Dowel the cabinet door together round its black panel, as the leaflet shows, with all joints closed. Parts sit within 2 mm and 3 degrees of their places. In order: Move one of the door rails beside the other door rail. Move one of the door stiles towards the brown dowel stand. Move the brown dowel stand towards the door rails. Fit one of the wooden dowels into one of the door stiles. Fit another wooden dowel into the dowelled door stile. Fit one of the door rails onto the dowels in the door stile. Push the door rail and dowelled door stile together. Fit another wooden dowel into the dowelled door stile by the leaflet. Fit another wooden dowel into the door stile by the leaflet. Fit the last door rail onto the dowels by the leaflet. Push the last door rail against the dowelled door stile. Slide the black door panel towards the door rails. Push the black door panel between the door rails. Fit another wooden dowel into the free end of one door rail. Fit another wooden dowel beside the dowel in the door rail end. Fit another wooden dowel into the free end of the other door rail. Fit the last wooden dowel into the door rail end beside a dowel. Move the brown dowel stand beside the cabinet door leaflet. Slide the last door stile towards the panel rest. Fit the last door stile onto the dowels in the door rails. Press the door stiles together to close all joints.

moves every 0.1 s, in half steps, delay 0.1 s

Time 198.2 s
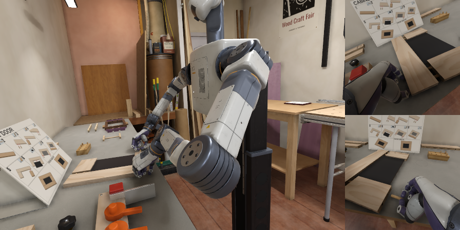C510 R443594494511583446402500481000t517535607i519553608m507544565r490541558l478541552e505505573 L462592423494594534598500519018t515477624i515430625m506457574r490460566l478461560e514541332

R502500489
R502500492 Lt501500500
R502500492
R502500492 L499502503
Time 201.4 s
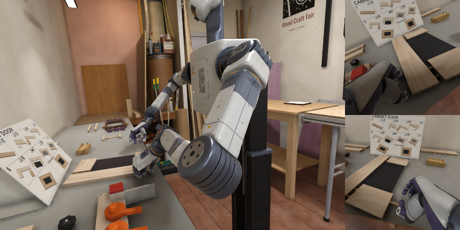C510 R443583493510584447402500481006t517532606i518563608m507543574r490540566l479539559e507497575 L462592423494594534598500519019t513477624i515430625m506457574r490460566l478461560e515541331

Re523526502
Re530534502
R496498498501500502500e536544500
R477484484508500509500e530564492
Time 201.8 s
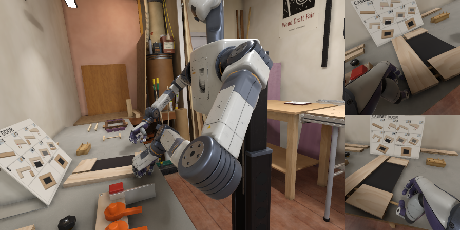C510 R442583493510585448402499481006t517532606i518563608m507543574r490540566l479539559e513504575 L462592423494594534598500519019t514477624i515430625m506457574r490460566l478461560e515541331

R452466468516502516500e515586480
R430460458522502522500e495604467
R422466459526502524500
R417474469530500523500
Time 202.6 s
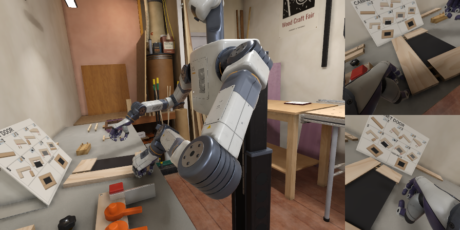C510 R413574485487597482404482476006t517532606i518563608m507543574r490540566l479539559e500533560 L462592423494594534598500519019t514477624i515430625m506457574r490460566l478461560e515541331

R420500510534494515500
R422500517535494513500
R422500521535494513500
R423500525535494513500
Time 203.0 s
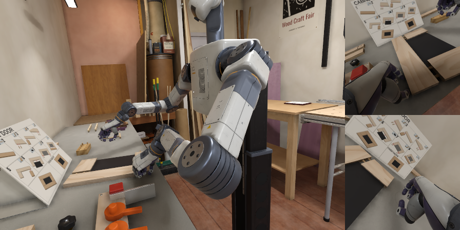C510 R396574489478597505407481468006t517532606i518563608m507543574r490540566l479539559e489537552 L462592423494594534598500519019t514477624i515430625m506457574r490460566l478461560e515541331

R424502527535492513500
R424502527535492513500
R426504530535492513500
R428506532535492513500
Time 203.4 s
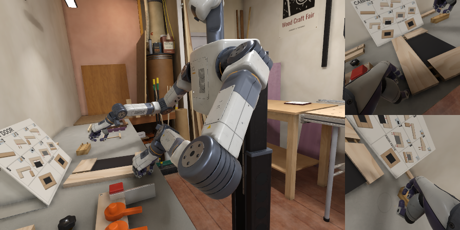C510 R378575497468590530411483457006t517532606i518563608m507543574r490540566l479539559e481537545 L462592423494594534598500519019t514477624i515430625m506457574r490460566l478461560e515541331

R427508535534490511500
R426508538536490510500
R426508540536488510500
R429510541534488511500
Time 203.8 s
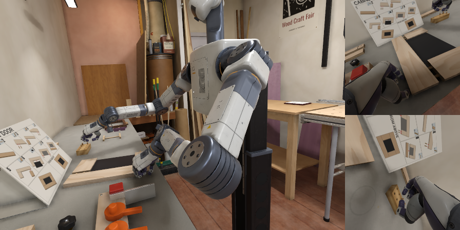C510 R365576504461580546415489448006t517532606i518563608m507543574r490540566l479539559e473536539 L462592423494594534598500519019t514477624i515430625m506457574r490460566l478461560e515541331

R429510541534488511500
R430510540534488511500
R434510538531490510500
R447510533526492509500
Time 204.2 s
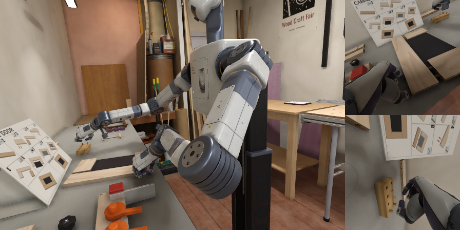C510 R350577513452564560420497440006t517532606i518563608m507543574r490540566l479539559e466534532 L462592423494594534598500519019t514477624i515430625m506457574r490460566l478461560e515541331

R464506522519494507500
R482502512509496503500
hold
hold
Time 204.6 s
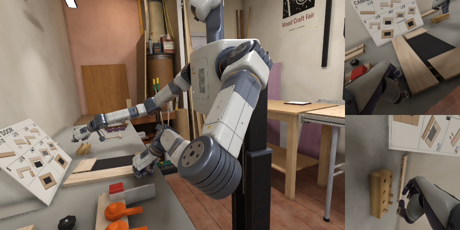C510 R345578516449557564422500437006t517532606i518563608m507543574r490540566l479539559e464534529 L462592423494594534598500519019t514477624i515430625m506457574r490460566l478461560e515541331

hold
R500502500
hold
hold
hold
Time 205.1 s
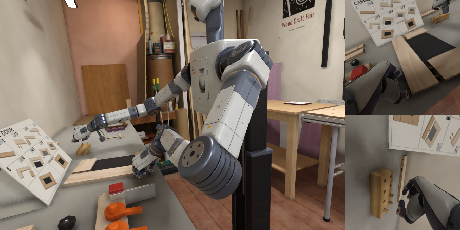C510 R345578516449557564422500437006t517532606i518563608m507543574r490540566l479539559e464534529 L462592423494594534598500519019t514477624i515430625m506457574r490460566l478461560e515541331

hold
R500514500
R500528500
R500534500
R499528498
R500522500
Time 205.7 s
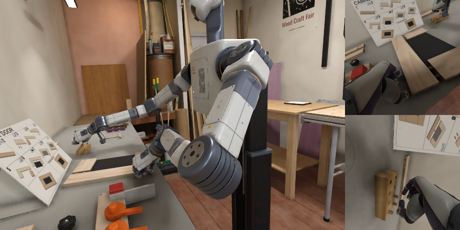C510 R345584516449557564422500437006t517532606i518563608m507543574r490540566l479539559e464536526 L462592423494594534598500519019t514477624i515430625m506457574r490460566l478461560e515541331

R500516500
R500510500
hold
R500500500
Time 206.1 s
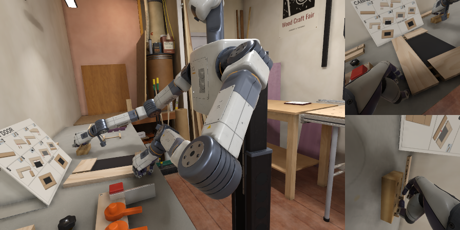C510 R345586516448557564422500437006t517532606i518563608m507543574r490540566l479539559e464537525 L462592423494594534598500519019t514477624i515430625m506457574r490460566l478461560e515541331

Rt500505500i500495500
hold
Ri500495500
Ri501495499
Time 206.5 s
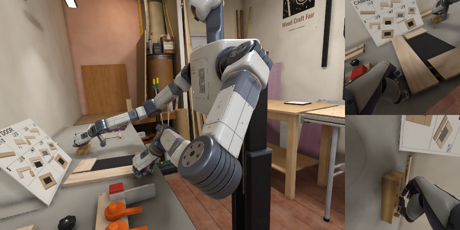C510 R345586516449557564422500437000t517536606i518558608m507543574r490540566l479539559e464537525 L462592423494594534598500519019t514477624i515430625m506457574r490460566l478461560e515541331

Ri501495499
Rt500501500i500495500
Rt500498500i500499500
Rt501501498i501498498m500500498r500500498l500500499
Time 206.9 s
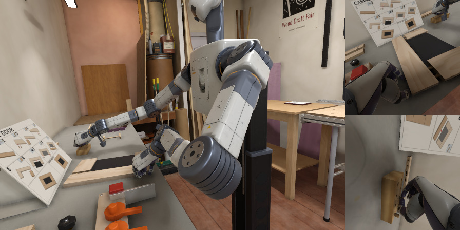C510 R345586516448557564422500437000t517536607i519554609m507543574r490540566l479539559e464536525 L462592423494594534598500519019t514477624i515430625m506457574r490460566l478461560e515541331

R500498500t501502497i501498497m500500497r500500497l501500497
R500484500t501504498i501496498m500500497
R500468500t500504499m500500497r500500497l501501497
R500456500m500500497r500500497
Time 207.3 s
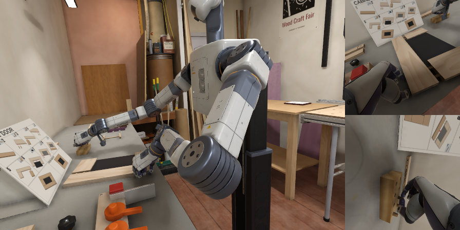C510 R345582516449557564422500437000t518536606i519554608m507543570r490540562l479540556e464536526 L462592423494594534598500519019t514477624i515430625m506457574r490460566l478461560e515541331

R504452499m500500497l500500498
R524444493494508494500m500500497r500500497l500500498e506478534
R548436485488516489500m500500497l500500498
R568432479483520482500
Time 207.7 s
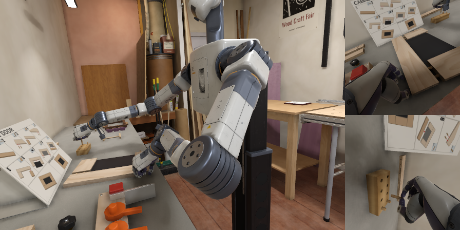C510 R350572515454561564419500441000t518536606i519554608m507543566r490540560l479540554e465532533 L462592423494594534598500519019t514477624i515430625m506457574r490460566l478461560e515541331

R580432475481524479500m500501498r500501498l500501499
R584432475480526477500
R584434475478526478500
R585440476478526481500r500501499
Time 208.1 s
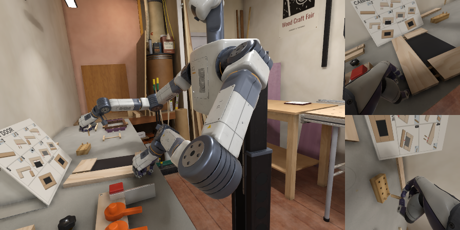C510 R367558509473575560411505455000t518536606i519554608m507544565r490541558l478541553e468528539 L462592423494594534598500519019t514477624i515430625m506457574r490460566l478461560e515541331

R588448480476526482500
R589456481473524485500
R588460484469522487500
R589468486469522490500e527494533
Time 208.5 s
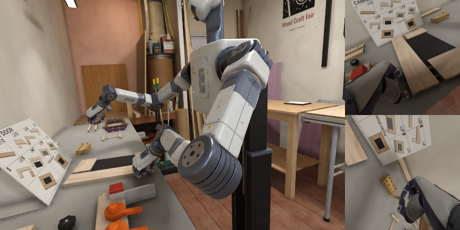C510 R386549505490587548405506468000t518536606i519554608m507544565r490542557l478541553e471527544 L462592423494594534598500519019t514477624i515430625m506457574r490460566l478461560e515541331

R590476487467522491500e533492538
R590486490466520492500
R585498493464516493500
R584510496462512494500
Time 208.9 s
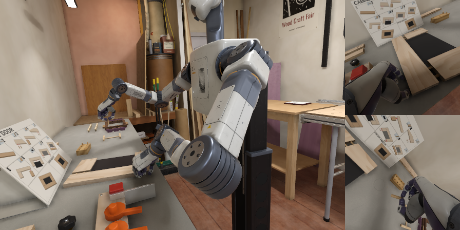C510 R404546502499596527402504480000t518536606i519554608m507544565r490542557l478541553e480526553 L462592423494594534598500519019t514477624i515430625m506457574r490460566l478461560e515541331

R580518497462510497500
R572522500464508497500
R563524501467506498500e580460557
R557530498470504498500e578476544
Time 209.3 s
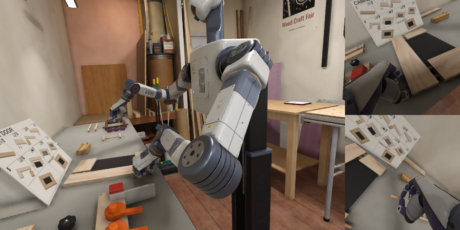C510 R419550501501600502401501485000t518536606i519554608m507544565r490542557l478541553e496521565 L462592423494594534598500519019t514477624i515430625m506457574r490460566l478461560e515541331

R554536497470502498500e588532516
R555544499470500498500e603582491
R557560505468498500500e620588477
R561580507467496501500e636576473
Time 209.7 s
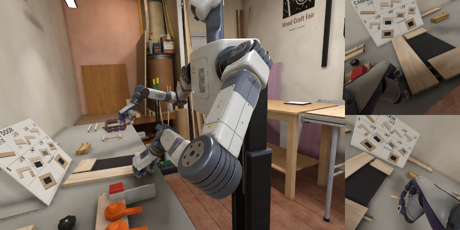C510 R430559499501598481401498485000t518536606i519554608m507544565r490542557l478541553e516532565 L462592423494594534598500519019t514477624i515430625m506457574r490460566l478461560e515541331

R562594509465494502500e639554469
R560598510463494503500e627532470
R557596510463494503500e606514474
R557598510465494502500e586506478
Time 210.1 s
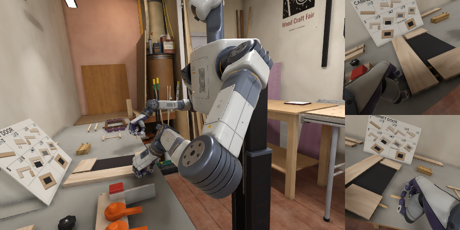C510 R443578500501590456402492482000t518536606i519554608m507544565r490542557l478541553e542540559 L462592423494594534598500519019t514477624i515430625m506457574r490460566l478461560e515541331

R545584506471496503500
R533568502479498502500
R521550495488498501500
R510534491
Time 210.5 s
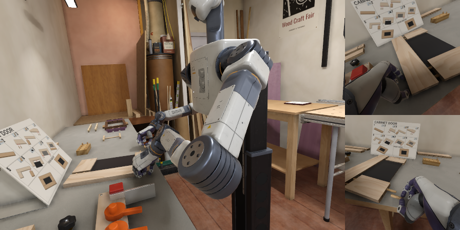C510 R450592500501582443403488481000t518536606i519554608m507544565r490542557l478541553e551541555 L462592423494594534598500519019t514477624i515430625m506457574r490460566l478461560e515541331

R502520489
hold
hold
hold
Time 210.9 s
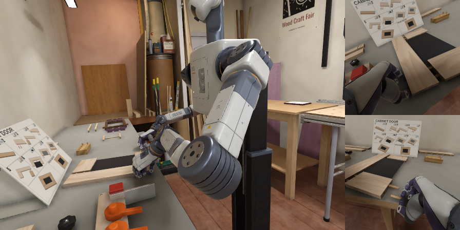C510 R450595499501582442403488481000t518536606i520554608m507544565r490542557l478541553e550543554 L462592423494594534598500519019t514477624i515430625m506457574r490460566l478461560e515541331

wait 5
R503498491497502499500 L499500503
R505498482
R505498479500502500500 L499502503
R504498481500502500500 L499502503
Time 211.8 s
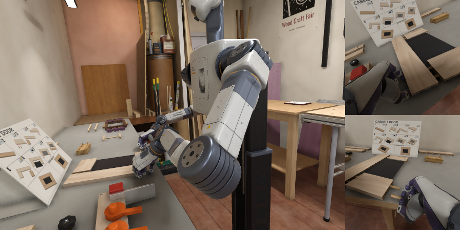C510 R451595497501581442402488482000t518536606i520554608m507544565r490542557l478541553e551543553 L462592423494594534598500519019t514477624i515430625m506457574r490460566l478461560e515542332

R502498484
R502500489
R502500492 Lt501500500
R502500492
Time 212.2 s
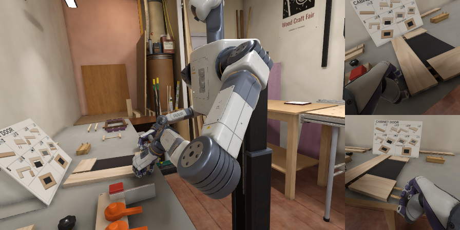C510 R452595493500581442402488483000t518536606i520554608m507544565r490542557l478541553e552544552 L462592423494594534598500519019t514477624i515430625m506457574r490460566l478461560e514542332

R502500492 L499500503
R502500492 L499500506
R501500490 L499500506t501499501
R502500489 L499500506
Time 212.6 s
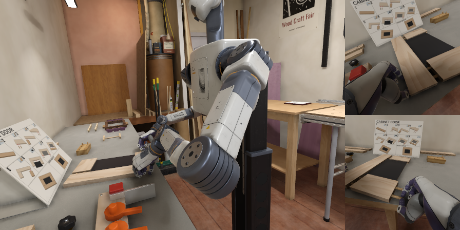C510 R452595492500581442402488483000t517536606i519554608m507544565r490542557l478541553e552545551 L461592424494594534598500519019t514477624i515430625m506457574r490460566l478461560e514542332

R503500491
Ri500497499
R500500500t501501500i500499500 L500502500
R501500504t500499500i500501500 L501502497t503500500
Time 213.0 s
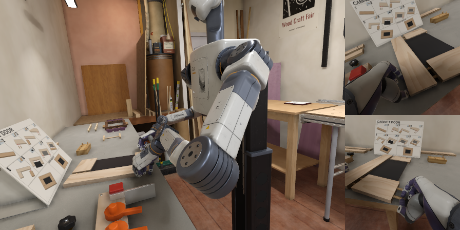C510 R452594491500581442402488483000t517536606i519554608m507544565r490542557l478541553e552545551 L461591424494594534598500519018t514477625i515430625m506457574r490460566l478461560e514542332

R500500507t500496500i500503499 L501502494
R500502507t500494501i500505499 L501502494
R498500504t500497500i499507500m500499504r500500503l500500502
R498500501m500500506r500499504 Lt500500499
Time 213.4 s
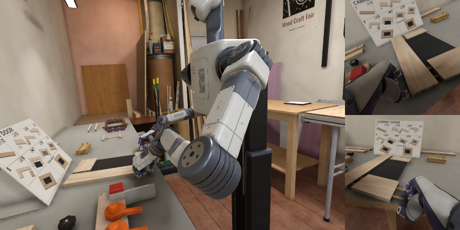C510 R452595492500581442402488483005t517531607i519559608m507544565r490542558l478541553e552545551 L462592423494594534598500519018t517477625i515430625m506457574r490460566l478461560e515542332

Ri499503500m500499507l500498505
Rm500500505 Lt499500499
Rm500500504r500500502l501499504
R499490503r500500502 L487500495t498500500
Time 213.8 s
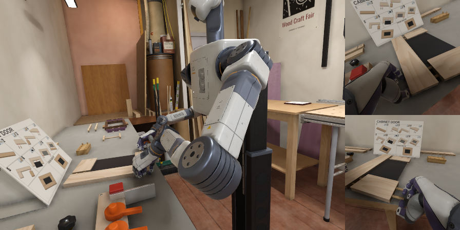C510 R452594492500581442402488483006t517532606i518562608m507543572r490541562l478539557e552545551 L462592423494594534598500519018t516476624i515430625m506457574r490460566l478461560e515542332

R498470511r500500502 L463500481498498501500e487482495
R496450515503500501500t501499500r500500502l500500501 L434500474
R491440516r500500502 L410500474
R474444515509498503500 L395500477
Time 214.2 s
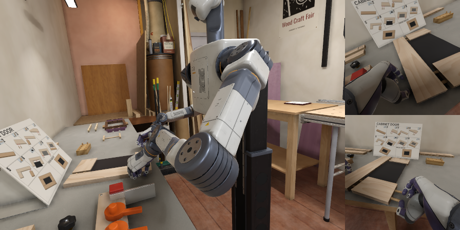C510 R451587494500582442402488483006t517532606i518562608m507544574r490541564l479539559e552541554 L452592419493594533598500520019t515477624i515430625m506457574r490460566l478461560e511538331

R446458517520494508500r500499501 L391500477e457472515
R424466520531492513500 L389500478500500500500e453470520
R414472522536494514500r500500501 L388500477t500500501e454472524
R414476522536494514500 L391498477e457476529
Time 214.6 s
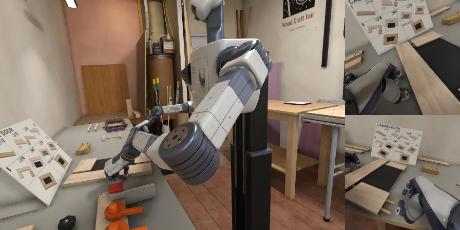C510 R440579498496590456404485477007t518531606i518562608m507544574r490540566l479539560e538540559 L430592415494594533598500519019t515477624i515430625m506457574r490460566l478461560e502532335

R415480521536492514500 L392498476e456478535
R412484520537492516500 L391500477e453478541
R414490519537494516500 L392500479
R415494521537494516500 L399500479t500499499
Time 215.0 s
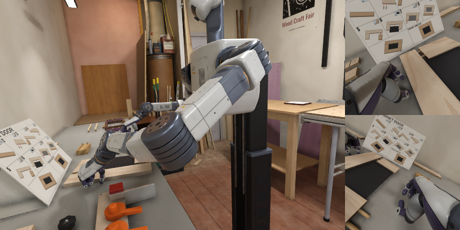C510 R420575504487598483407482466007t518531606i518562608m507544574r490540566l479539560e520538561 L405592410494594533598500519019t515477625i515430625m506457574r490460566l478461560e492528344

R415498521536494514500 L413500482
R415498521536492514500 L436498490
R415500521537492516500 L463498503
R415500521537492516500 L484500508
